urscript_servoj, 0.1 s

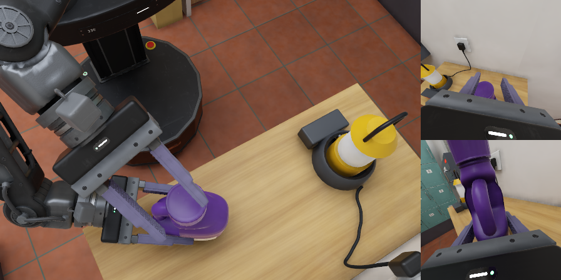R joints 0 51 -19 86 -87 -62 42, 702 -89 69, 52 81 -25, 84 -55 -2, 73. L joints -40 62 8 44 106 -71 -120, 720 -107 266, 77 27 -58, 16 -96 -24, 56. Torso joints 535. Camera 793 -115 687, -30 20 -93, 49 87 3
servoj([0.0081, 0.8894, -0.3296, 1.5060, -1.5167, -1.0785, 0.7369]) # right
rq_move(85) # right
servoj([-0.6943, 1.0796, 0.1338, 0.7644, 1.8526, -1.2335, -2.0939]) # left
rq_move(125) # left
set_torso([0.535])

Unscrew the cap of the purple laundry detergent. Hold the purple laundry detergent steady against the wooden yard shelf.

servoj([0.0102, 0.8897, -0.3292, 1.5061, -1.5151, -1.0806, 0.7376]) # right
rq_move(108) # right
servoj([-0.6855, 1.1066, 0.1570, 0.6993, 1.8755, -1.2463, -2.1895]) # left
rq_move(69) # left
